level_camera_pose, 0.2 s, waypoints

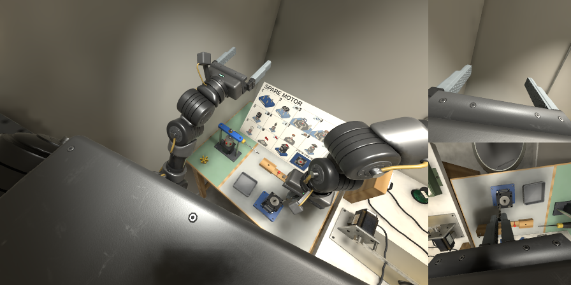R 256 532 126, 0 100 1, -81 -1 59, 8. L 96 251 435, 68 -20 70, 71 -7 -70, 110. Base. Camera 772, 0 85 53, 100 0 0
R564633282500600501419499559008 L524563359568480570571493430110 B500500500

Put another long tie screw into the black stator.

R560640279500600500410500543000
